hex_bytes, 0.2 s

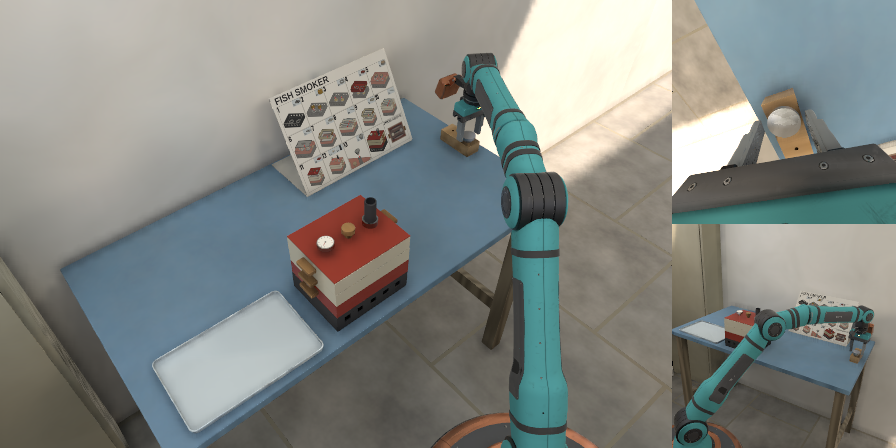R 373 1069 1420, 0 100 0, -86 0 -50, 58. Base. Camera 1933, -2 72 70, 100 3 0

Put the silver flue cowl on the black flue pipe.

800800800800800800787800800800
